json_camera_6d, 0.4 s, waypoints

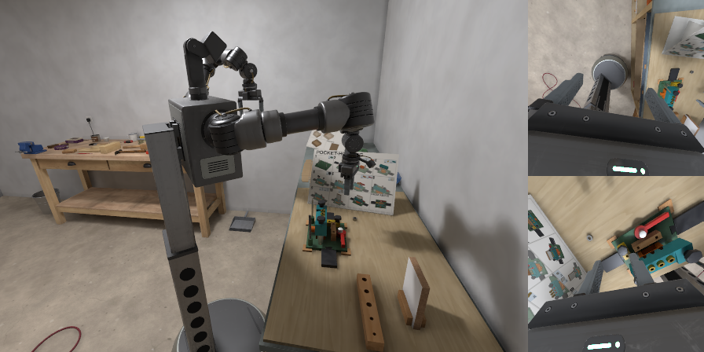R 360 57 1102, 6 93 37, -53 35 -78, 48. L -65 -317 1339, 6 93 37, 87 14 -48, 110. Base. Camera 691, -5 -93 -37
{"right": {"position": [0.360, 0.057, 1.102], "rotation": [0.849, 0.154, -0.506, -0.526, 0.346, -0.777], "gripper": 0.048}, "left": {"position": [-0.065, -0.317, 1.339], "rotation": [0.497, -0.351, 0.793, 0.866, 0.140, -0.481], "gripper": 0.110}, "base": [0.000, 0.000, 0.000]}

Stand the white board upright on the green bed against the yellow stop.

{"right": {"position": [0.382, 0.117, 0.952], "rotation": [0.537, 0.291, -0.792, -0.842, 0.244, -0.482], "gripper": 0.048}, "left": {"position": [-0.066, -0.317, 1.340], "rotation": [0.497, -0.352, 0.793, 0.866, 0.140, -0.481], "gripper": 0.110}, "base": [0.000, 0.000, 0.000]}
